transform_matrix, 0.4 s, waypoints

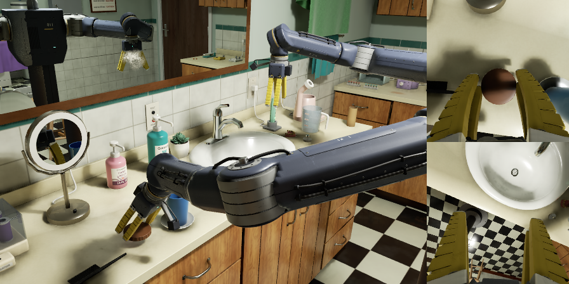R 653 -295 269, 0 0 -100, 16 -99 0, 110. L 793 365 44, 54 0 -84, -1 -100 0, 71. Camera 135 1041 668, 47 -80 -37, -86 -51 1
right matrix: 0.987 0.162 0.000 0.653 0.162 -0.987 0.001 -0.295 0.001 -0.001 -1.000 0.269; gripper: 0.110
left matrix: 0.842 -0.008 0.540 0.793 -0.007 -1.000 -0.005 0.365 0.540 0.001 -0.842 0.044; gripper: 0.071

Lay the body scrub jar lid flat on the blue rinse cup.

right matrix: 0.987 0.162 0.001 0.653 0.162 -0.987 0.000 -0.295 0.001 0.000 -1.000 0.269
left matrix: 0.808 -0.064 0.585 0.782 -0.049 -0.998 -0.042 0.337 0.587 0.005 -0.810 0.137; gripper: 0.051
